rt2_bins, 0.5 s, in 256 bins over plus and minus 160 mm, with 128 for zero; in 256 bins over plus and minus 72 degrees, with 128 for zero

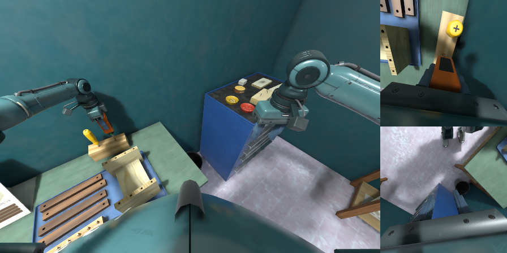R 376 -238 334, 1 0 -100, 0 100 0, 46. L 572 429 197, 3 -1 -100, 86 50 2, 42. Base. Head 0 45. Camera 109 -1 643, 71 0 -71, 0 -100 0

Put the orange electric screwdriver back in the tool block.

0 128 128 128 128 128 128 149 128 128 110 128 128 128 181 128 128 128 128 128
